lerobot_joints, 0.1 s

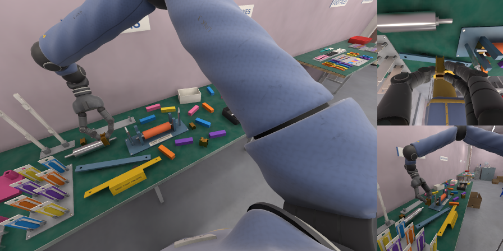R joints 117 -6 -124 82 -66 60 -102, 659 173 895, -49 -7 -87, 9 -100 3, 16, tips 0 -20 176, 15 18 177, -15 19 178. Torso joints 552. Base. Camera 133 -31 1370, 66 -26 -71, -36 -93 0
{"j1.pos": 116.6, "j2.pos": -5.8, "j3.pos": -123.8, "j4.pos": 81.9, "j5.pos": -65.7, "j6.pos": 59.9, "j7.pos": -102.1, "grip.pos": 10, "thumb_x.pos": 0.0, "thumb_y.pos": -19.8, "thumb_z.pos": 175.9, "index_x.pos": 15.2, "index_y.pos": 17.6, "index_z.pos": 177.3, "middle_x.pos": -15.2, "middle_y.pos": 19.4, "middle_z.pos": 177.8, "t1.pos": 551.8, "forward.pos": 0.0, "left.pos": 0.0, "turn_left.pos": 0.0}

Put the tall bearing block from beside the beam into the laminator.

{"j1.pos": 120.7, "j2.pos": -3.6, "j3.pos": -123.9, "j4.pos": 83.1, "j5.pos": -66.8, "j6.pos": 63.9, "j7.pos": -104.7, "grip.pos": 1, "thumb_x.pos": 0.0, "thumb_y.pos": -3.9, "thumb_z.pos": 169.3, "index_x.pos": 15.2, "index_y.pos": 6.8, "index_z.pos": 173.0, "middle_x.pos": -15.2, "middle_y.pos": 5.5, "middle_z.pos": 172.9, "t1.pos": 551.6, "forward.pos": 0.0, "left.pos": 0.0, "turn_left.pos": 0.0}
